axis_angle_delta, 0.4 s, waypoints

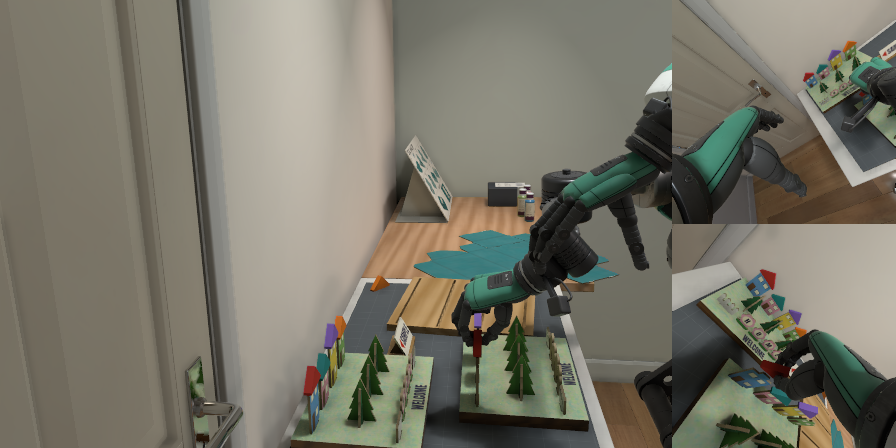R 479 191 144, 17 -34 -93, 99 4 17, 9, tips 15 34 124, 24 57 125, 7 58 125, -10 43 56, -22 41 51. L 348 431 360, -1 1 -100, -100 -1 1, 96, tips 15 12 123, 21 -106 124, 4 -106 125, -13 -107 122, -28 -104 102. Base. Camera 485 1252 621, 20 -95 -25, -98 -20 -4

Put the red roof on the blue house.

right position: 0.0 0.0 -0.7; rotation: 0.22 0.98 0.02 1.8; gripper: 0.0; thumb: 0.1 1.2 -0.4; index: -0.2 -0.6 -0.2; middle: -0.1 -0.6 -0.2; ring: 0.0 0.0 0.0; little: 0.0 0.0 0.0
left position: 0.0 0.0 0.0
base: 0.0 0.0 0.0
